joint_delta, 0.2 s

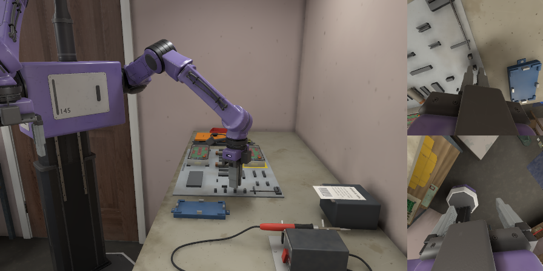R joints 169 -16 -13 121 40 -63 -8, 415 -280 229, 0 0 -100, 0 -100 0, 94. L joints 115 -13 -21 69 47 -61 9, 608 265 42, 0 0 -100, 19 -98 0, 13. Torso joints 749. Base. Camera 1125 -410 439, -67 69 -27, 72 70 -1

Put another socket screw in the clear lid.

R500500500500500500500500 L498501500500500504497500 B500500500
